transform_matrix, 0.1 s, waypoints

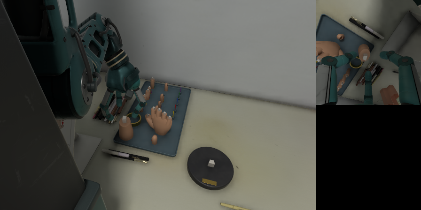R 234 4 126, -12 7 -99, -6 100 8, 65, tips 0 -41 153, 35 20 152, -35 20 153. Base. Camera -163 -214 553, 72 19 -67, 28 -96 3
matrix: -0.991 -0.061 -0.123 0.234 -0.070 0.995 0.068 0.004 0.118 0.076 -0.990 0.126; gripper: 0.065; thumb: 0.000 -0.041 0.153; index: 0.035 0.020 0.152; middle: -0.035 0.020 0.153
base: 0.000 0.000 0.000

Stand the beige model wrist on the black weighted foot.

matrix: -0.991 -0.052 -0.122 0.236 -0.061 0.996 0.070 0.003 0.118 0.077 -0.990 0.116; gripper: 0.066; thumb: 0.000 -0.042 0.152; index: 0.035 0.021 0.153; middle: -0.035 0.021 0.153
base: -0.001 0.000 0.000
